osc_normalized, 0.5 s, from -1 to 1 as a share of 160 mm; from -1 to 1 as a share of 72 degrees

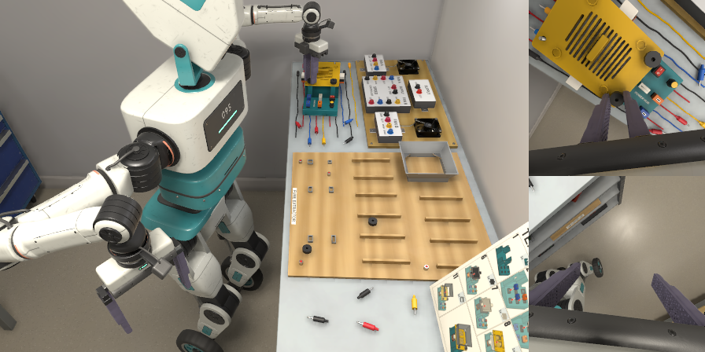R 219 -470 229, 0 0 -100, -40 -92 0, 128. L 158 613 102, 0 0 -100, 90 -44 0, 23. Base. Camera 640 -770 993, -33 64 -69, 91 41 -6

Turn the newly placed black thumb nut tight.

[0.000, 0.000, 0.000, 0.000, 0.000, 0.000, -1.00, -0.002, 0.001, 0.005, 0.002, -0.004, -0.426, 0.41, 0.000, 0.000, 0.000]
